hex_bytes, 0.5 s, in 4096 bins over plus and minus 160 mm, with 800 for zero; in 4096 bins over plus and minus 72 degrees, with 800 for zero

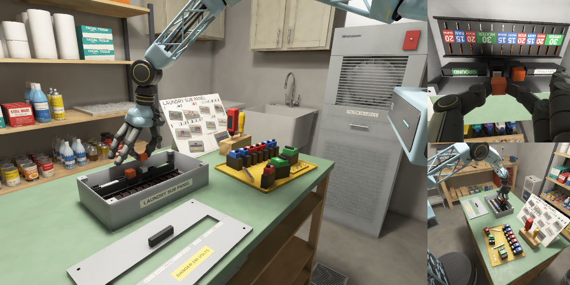R -251 303 811, -13 99 0, -68 -9 -73, 20, tips 0 -22 175, 30 103 173, 0 21 177, -30 96 176. Camera 424, 0 31 95, 100 -1 0

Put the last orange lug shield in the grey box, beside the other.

8317D19097A17C280AF7F800800800800800800800800800800800800
